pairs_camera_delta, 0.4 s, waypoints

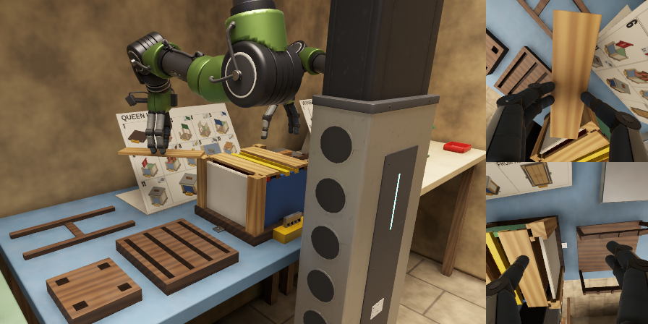R 113 -93 1140, -4 96 28, 73 -16 66, 118, tips 0 -68 146, 12 67 147, -12 67 147. L -208 -42 943, -3 97 23, 10 -23 97, 38, tips 0 29 145, 12 -26 146, -12 -26 146. Base. Camera 455, 3 -96 -29

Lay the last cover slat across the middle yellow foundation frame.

R: position x=+0 y=+0 z=+0 grip=-1 | L: position x=+165 y=-18 z=+29 rotation rx=+0.8 ry=+24.3 rz=+6.4 grip=-15 thumb thumb_x=+0 thumb_y=-8 thumb_z=-2 index index_x=+0 index_y=+8 index_z=-2 middle middle_x=+0 middle_y=+8 middle_z=-2 | base forward=+0 left=+0 turn_left=+0.0
